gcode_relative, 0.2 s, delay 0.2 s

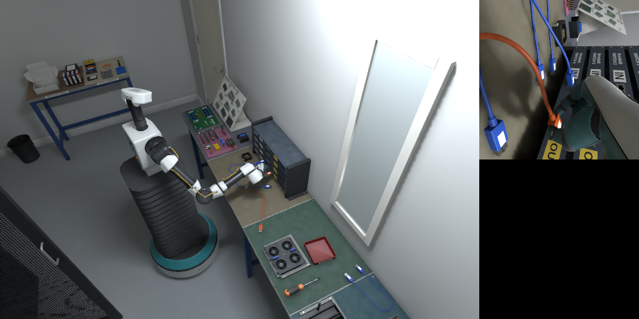R 576 -387 76, 70 -10 -71, 18 98 3, 8, tips 14 31 125, 16 62 126, 7 45 63, -10 43 57, -22 42 51. Base. Camera -241 -1477 1564, 36 62 -70, 83 -55 -6

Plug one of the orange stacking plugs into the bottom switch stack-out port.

G91 G1 X0.3 Y-0.5 Z0.5 A0.0 B0.0 C0.0 S0.4
M100 (thumb) 1.4 3.4 -0.7
M100 (index) 0.7 -1.9 -1.1
